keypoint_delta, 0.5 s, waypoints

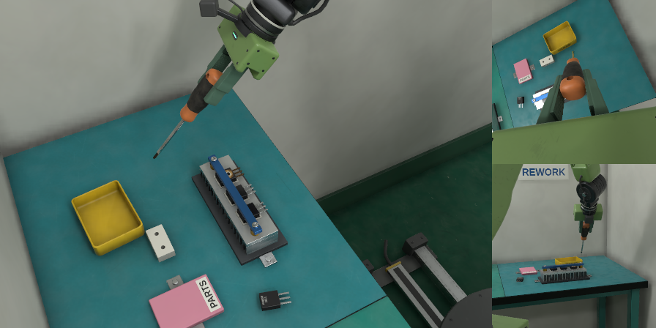R -70 566 629, -60 78 -19, -30 0 95, 31. Base. Camera 769, -1 76 65, 100 1 0

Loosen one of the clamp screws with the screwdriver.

R511443380583547558602546499 B500500500
